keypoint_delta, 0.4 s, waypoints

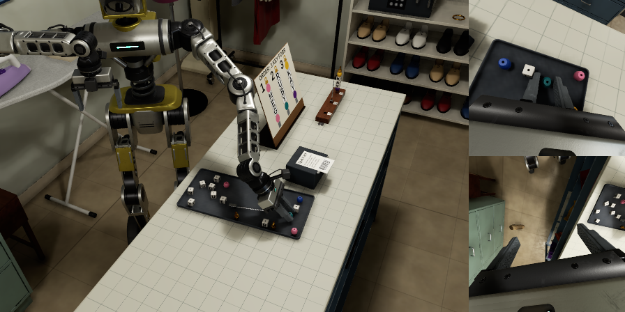R -451 781 1199, 0 100 0, 100 0 6, 110. L 139 1092 1004, 62 77 -18, -28 0 -96, 27. Base. Camera 1113, -2 64 77, 100 4 0

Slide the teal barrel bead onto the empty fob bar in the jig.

L500500500504499515495499486 B500500500
